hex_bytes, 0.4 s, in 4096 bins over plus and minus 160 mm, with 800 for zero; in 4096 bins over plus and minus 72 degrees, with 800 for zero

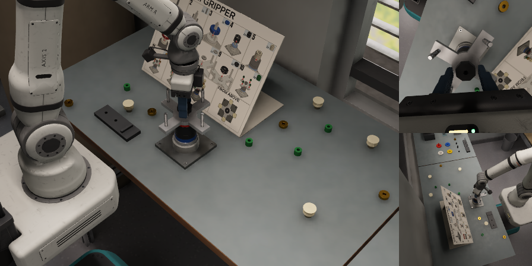R -40 918 1007, -1 100 -1, 15 1 99, 48. Base. Camera 1068, 0 71 70, 100 0 0

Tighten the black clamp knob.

80B7FD8028018007F6C70800800800
